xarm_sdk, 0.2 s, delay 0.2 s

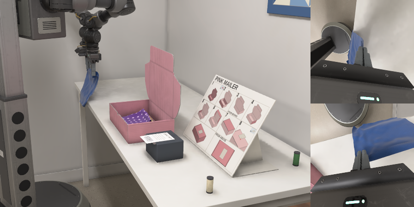R 374 -36 932, -1 0 -100, 41 91 0, 2. L 454 135 933, 0 0 -100, 91 -42 -1, 2. Base. Camera -855 -1849 1412, 66 70 -29, 73 -69 1
right.set_servo_cartesian([374.2, -35.7, 932.5, -179.9, -0.5, 155.5])
right.set_gripper_position(13)
left.set_servo_cartesian([454.1, 135.1, 932.9, -179.6, -0.1, 65.4])
left.set_gripper_position(13)
base.move(0.0, 0.0, 0.0)

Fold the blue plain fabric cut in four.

right.set_servo_cartesian([401.9, -49.1, 919.0, -180.1, 0.1, 153.1])
right.set_gripper_position(16)
left.set_servo_cartesian([488.8, 118.5, 919.1, -179.7, 0.2, 63.1])
left.set_gripper_position(0)
